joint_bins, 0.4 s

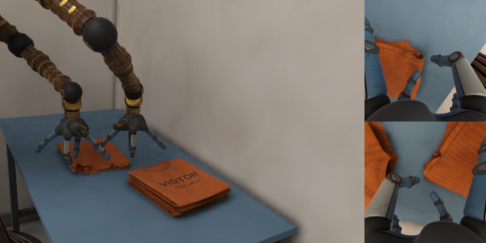R joints 100 68 -131 100 56 -55 -19, 379 -569 874, 3 2 -100, 79 61 4, 45, tips 0 -33 178, 146 0 158, 0 32 179, -146 0 157. L joints -50 47 -80 58 46 -78 134, 173 -414 875, 4 3 -100, -91 -40 -5, 45, tips 0 32 179, 146 0 157, 0 -33 179, -146 0 157. Torso joints 614. Base. Camera -888 -1378 1489, 87 39 -30, 43 -90 7

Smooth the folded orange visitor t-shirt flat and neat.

131 129 121 131 128 136 113 58 128 128 128 128 128 128 128 128 128 128 128 128 119 130 135 110 129 133 136 59 128 128 128 128 128 128 128 128 128 128 128 128 128 128 128 128
